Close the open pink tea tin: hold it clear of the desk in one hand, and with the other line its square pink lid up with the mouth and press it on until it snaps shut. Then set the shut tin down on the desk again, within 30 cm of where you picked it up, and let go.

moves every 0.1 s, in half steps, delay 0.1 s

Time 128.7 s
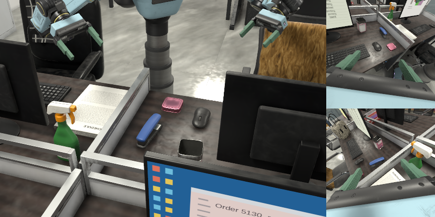C537 R434640519562553443430506429110e374652607 L581651561431552450444504583110e614648659

hold
R510506494 L488500497500504498500
R523514483 L471500493500508498500
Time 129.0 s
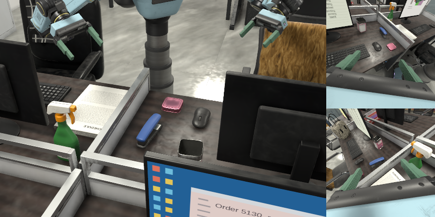C537 R434640519562553443430506429110e374652607 L581651561431552451444504583110e614648659

R540526471498502500500 L450500486501514496500
R555536460 L433502479501518494500
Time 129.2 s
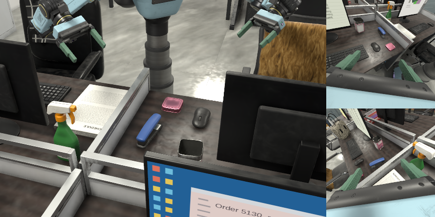C537 R437642517562553443430506429110e374652606 L577651560429553453447504585110e614648657

R565540452498502500500 L423508477502522492500
R570544449498504500500 L416516475502526490500
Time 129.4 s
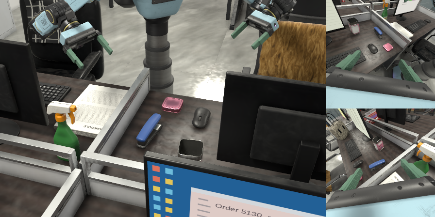C537 R444646512562553442429506430110e374652602 L570651558427555459454505589110e612648651

R572546450496504501500 L414524474502528490500
R573546448 L415532477504528491500
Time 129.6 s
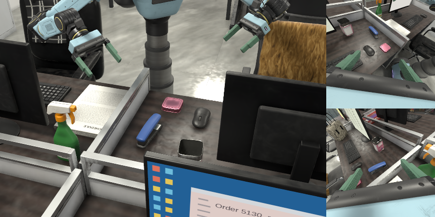C537 R452651507561553441428505431110e375651595 L560653555426558467464506593110e610649644

R575546448498502500500 L417538479504528491500
R575546447498504500500 L421544478502528490500
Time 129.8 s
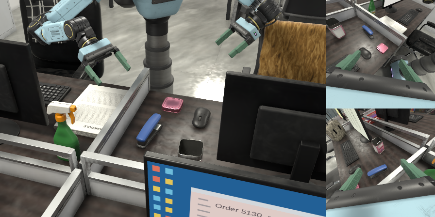C537 R460656501560552440428504431110e377651588 L551657553425561476474505596110e606649637

R573544448496504499500 L425550479502528492500
R573544448496502499500 L429554480502528492500
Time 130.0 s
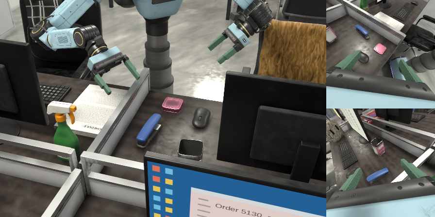C537 R468661495559552438427503432110e382653581 L543662550425564485484505599110e601650630

R575544448496502499500 L430558483502526490500
R575544447496504501500 L434562484502526490500
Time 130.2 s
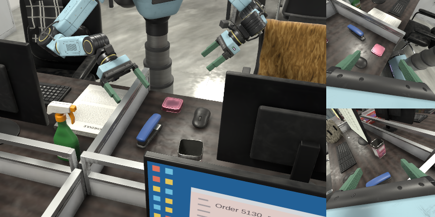C537 R475666490559551437426503433110e389658576 L535668548425566493495505600110e595650623

R577544447 L436566484502526490500
R575544448498502500500 L440566483502526492500
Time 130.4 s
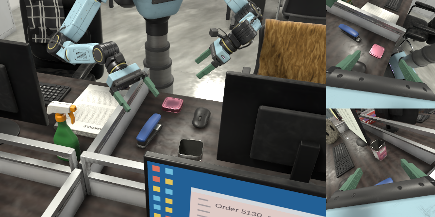C537 R483671484558550436425501434110e398663572 L528675546428569501505503600110e589651618

R573544448496502499500 L442566486502524492500
R568542451496504499500 L448564487502522492500
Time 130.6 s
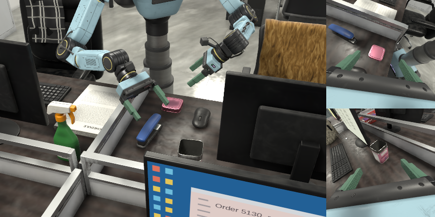C537 R491676478558550435425501434110e408666568 L522682544430571509515502599110e582650612

R560536457 L455556489502520492500
R547528466 L467542492500516494500
